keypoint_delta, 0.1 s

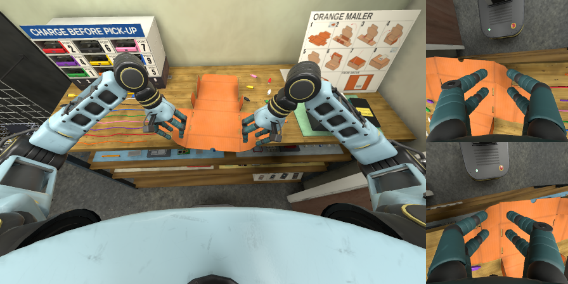R 135 423 250, -27 96 -6, -96 -26 11, 30, tips 18 -23 131, 19 23 131, -19 23 131, -19 -23 132. L -131 424 272, 25 96 -10, -96 26 7, 30, tips 19 23 131, 19 -23 131, -19 -23 131, -19 27 133. Base. Camera 1352, 0 88 48, 100 0 0

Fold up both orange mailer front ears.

R543529495463495503461475504t500500500i500500500m500500500r500500499 L457528502543492497530481500t500500500i500501501m500500500r500497498 B500500500
